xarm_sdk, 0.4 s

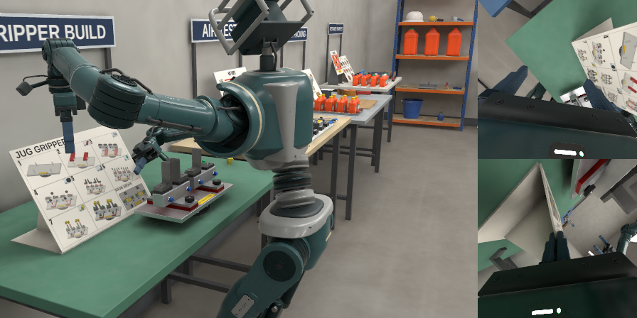R 510 -37 108, -20 91 -37, -86 1 51, 3. L 381 383 316, 0 0 -100, 71 -71 0, 110. Base. Camera -431 1210 578, 39 -88 -27, -91 -41 0
right.set_servo_cartesian([510.2, -37.2, 107.9, 125.9, 51.4, -137.8])
right.set_gripper_position(21)
left.set_servo_cartesian([381.3, 382.8, 315.8, 179.8, 0.1, 45.0])
left.set_gripper_position(850)
base.move(0.0, 0.0, 0.0)

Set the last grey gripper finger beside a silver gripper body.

right.set_servo_cartesian([509.3, -36.9, 108.1, 125.9, 51.4, -137.9])
right.set_gripper_position(216)
left.set_servo_cartesian([381.2, 382.8, 315.8, 179.8, 0.1, 45.0])
base.move(-0.2, 0.0, 0.0)
